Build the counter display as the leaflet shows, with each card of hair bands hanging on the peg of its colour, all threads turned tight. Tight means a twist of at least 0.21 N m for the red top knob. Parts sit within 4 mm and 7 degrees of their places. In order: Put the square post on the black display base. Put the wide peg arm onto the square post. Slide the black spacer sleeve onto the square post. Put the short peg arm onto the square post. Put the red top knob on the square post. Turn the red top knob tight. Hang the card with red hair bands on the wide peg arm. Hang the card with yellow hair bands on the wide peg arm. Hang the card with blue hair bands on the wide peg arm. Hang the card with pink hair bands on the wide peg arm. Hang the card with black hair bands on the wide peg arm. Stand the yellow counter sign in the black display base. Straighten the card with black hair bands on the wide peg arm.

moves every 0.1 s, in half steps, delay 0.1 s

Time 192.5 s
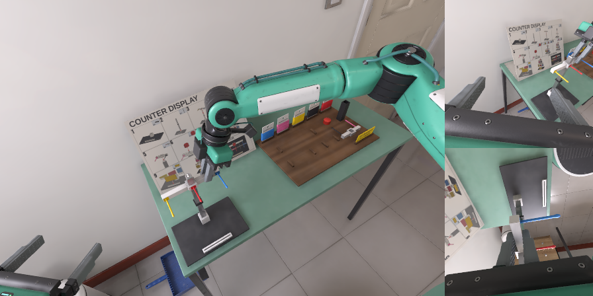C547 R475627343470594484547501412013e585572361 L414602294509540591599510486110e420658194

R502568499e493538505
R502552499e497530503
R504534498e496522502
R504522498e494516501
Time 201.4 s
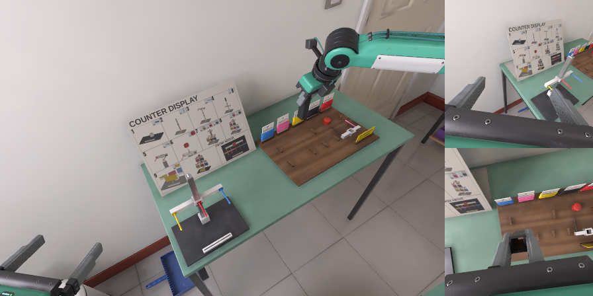C547 R551617402482593533588499548023e651572353 L414602294509540591599510486110e420658194

R397450421e419460520
R397450421e411458517
R397450421e405456512
R397448421501502502500e400456507
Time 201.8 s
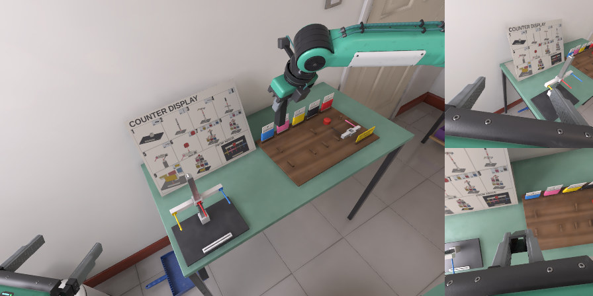C547 R528607386483593533588499548023e633562357 L414602294509540591599510486110e420658194

R399448420e397456500
R399450420e395458494
R397456421e390462488
R395460422e388464480
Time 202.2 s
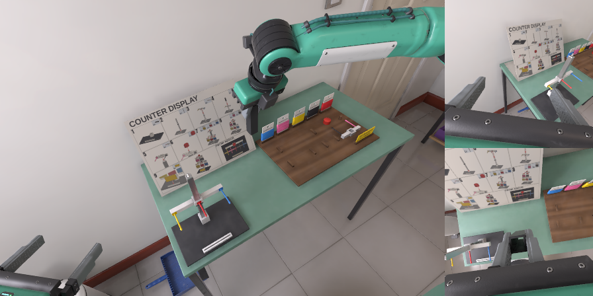C547 R506596369483593534588499547023e611553357 L414602294509540591599510486110e420658194

R396466419e385470472
R396474417e385476468
R396480417e385482461
R403490425e393488460
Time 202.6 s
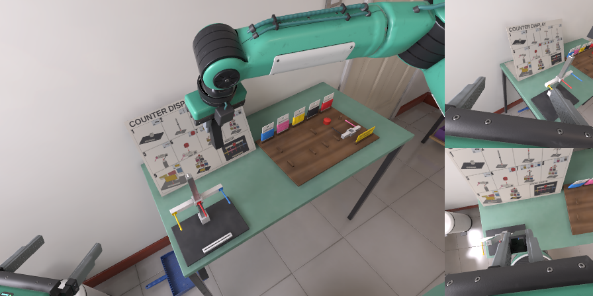C547 R482590351483593534588499547023e587545351 L414602294509540591599510486110e420658194

R417500436e409498462
R444514457e437506476
R471528474
R491532491
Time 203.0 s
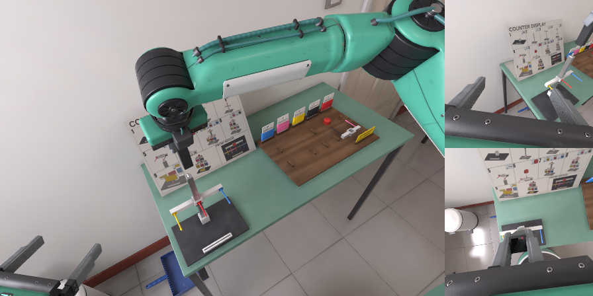C547 R466591339483592534588499547023e567544343 L414602293509540591599510486110e420658194

R501530497
R502516499
hold
R503498497
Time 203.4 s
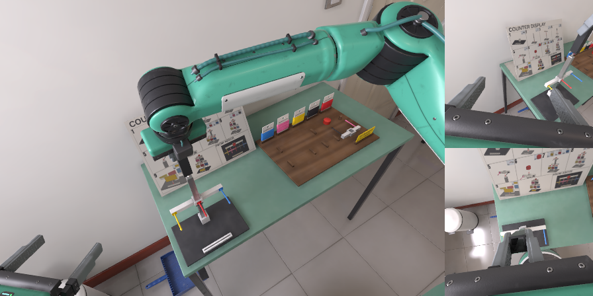C547 R465597339482592534588500547023e565547344 L414602294509540591599510486110e420658194

hold
hold
hold
R504498500
R507498501
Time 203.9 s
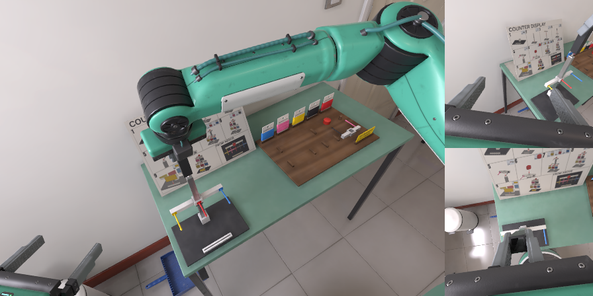C547 R465597339482592534588500548023e565547344 L414602294509540591599510486110e420658194

hold
hold
hold
R503508497
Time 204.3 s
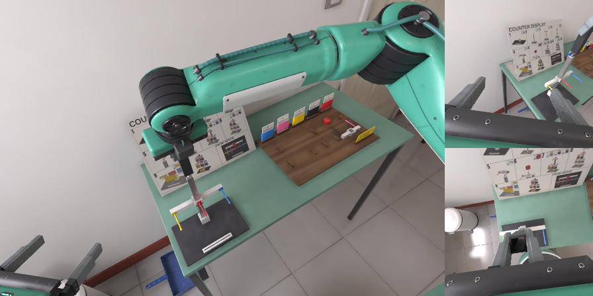C547 R466597339482592534588500548023e566547345 L414602294509540591599510486110e420658194

R503518497501500502500
R502520499
R503516501
R504516498
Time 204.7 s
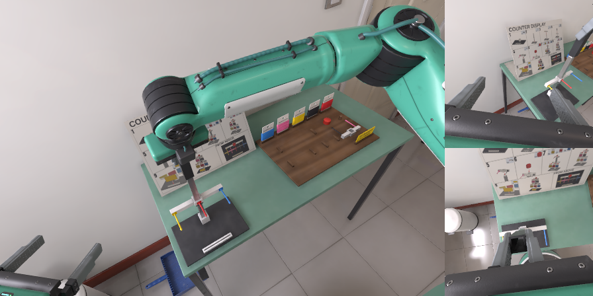C547 R465600339482592534588500548023e566548345 L414602294509540591599510486110e420658194

R504522498
R504538498e493514503
R502556499
R502572499
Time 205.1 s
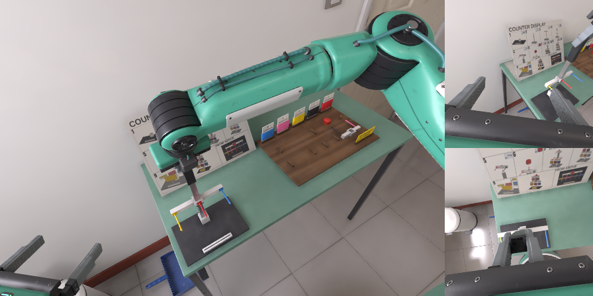C547 R466608339482592534588500548023e565550346 L414602293509540591599510486110e420658194

R504580498
R504572498e489534509
R504558498e489524505
R504538498
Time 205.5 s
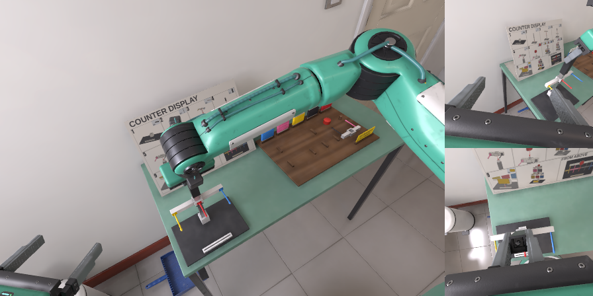C547 R466624339482592534588500548023e564558349 L414602294509540591599510486110e420658194

R501524497
R502510499
hold
hold
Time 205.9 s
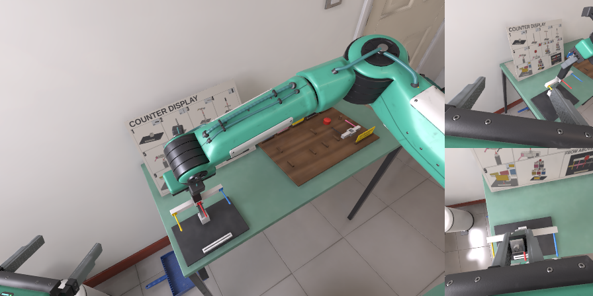C547 R465629339482592534588500548023e563560349 L414602294509540591599510486110e420658194

R504498498
hold
hold
R502498499502500499517
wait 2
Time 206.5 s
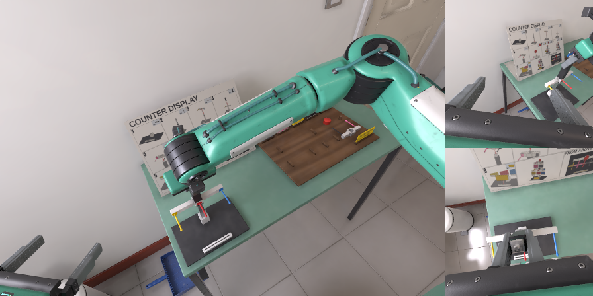C547 R465629339482592535588500548032e562560349 L414602294509540591599510486110e420658194

hold
R504488498
R505474498
R508450494
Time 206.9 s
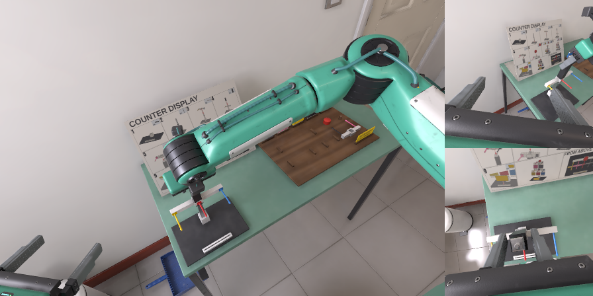C547 R465628339482592535588499548040e562560349 L414602294509540591599510486110e420658194

R511422491498498501500
R526418490499496498500e526460495
R551438493499490494500e540464502
R582466498500482489500e564476516
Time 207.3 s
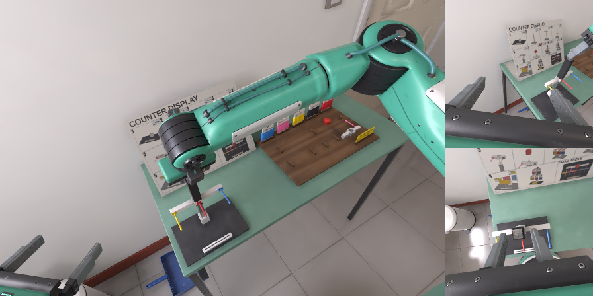C547 R468614337482592534587499549040e566553348 L414602293509540591599510486110e420658194

R611488508499474483500
R630504521500468480497
R636514536499466478500
R635524547498466477500e618522529
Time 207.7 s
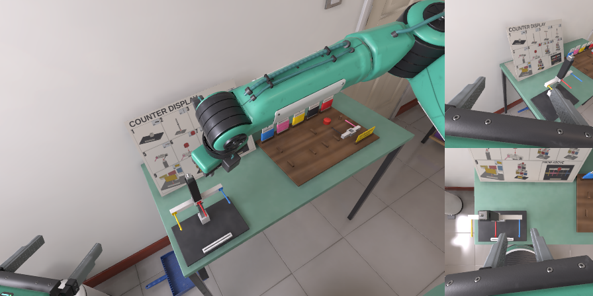C547 R489610339486594531576490564040e585550354 L414602294509540591599510486110e420658194

R627530560497464477500e616526521
R620534567497464479500e615534517
R616538575497466479500e610540511
R614540579496466480500e604540502
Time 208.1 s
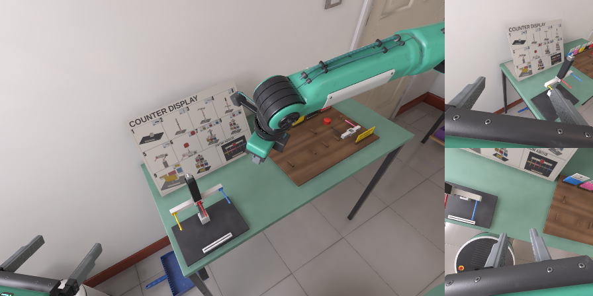C547 R516616351492596527555482582037e611556359 L414602293509540591599510486110e420658194

R612540580496466480500e601542497
R612536580496466482500e592538490
R612538580495466483500e588536485
R611538578495466483500e581536481
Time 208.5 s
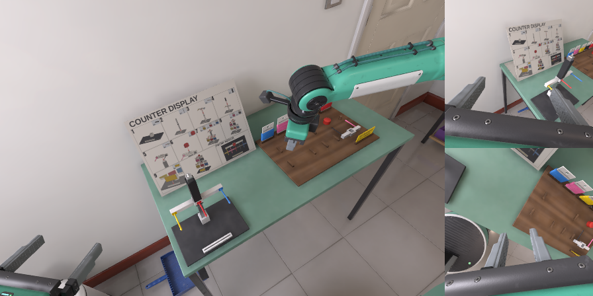C547 R540625369500597522529479593037e634565358 L414602294509540591599510486110e420658194

R611538578495466483500e572534479
R609538579495466483500e565530478
R609536579493466484500e558530479
R609536579493466484500e548528481
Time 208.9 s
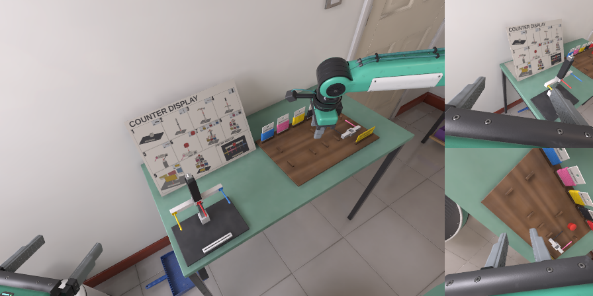C547 R564634386506598518502482598037e651572353 L414602294509540591599510486110e420658194

R610536580493466484500e538524483
R610538580491466484500e532518484
R609538579490464487500e525516487
R603542575493466488500
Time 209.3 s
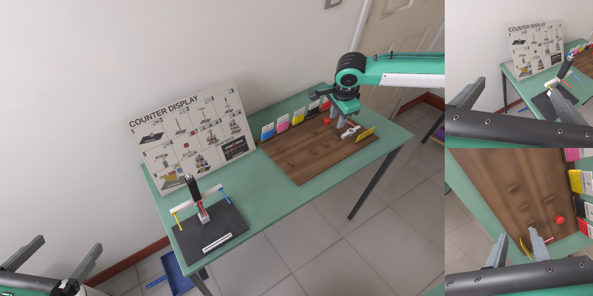C547 R588642403514598513475491596037e660577349 L414602294509540591599510486110e420658194

R594550568493472488500
R577562556493478490500
R555568539498484495500
R535562524500492496500
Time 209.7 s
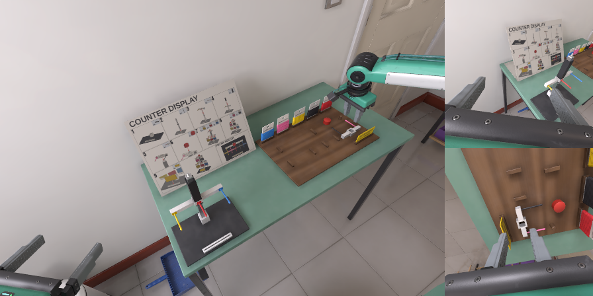C547 R608654418519598509455500589037e663582348 L414602294509540591599510486110e420658194

R519548513501496497500
R507528506e492506506
R502510499e496498502
hold
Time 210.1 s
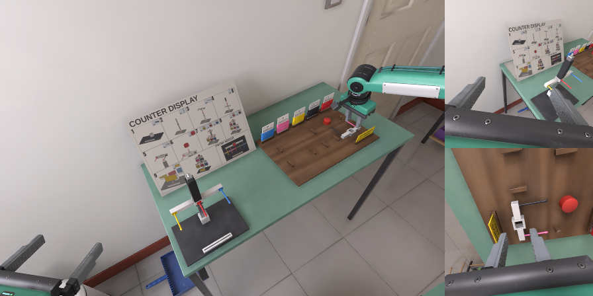C547 R613665422520597509451502587037e662586349 L414602294509540591599510486110e420658194

hold
hold
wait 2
R497498497
hold
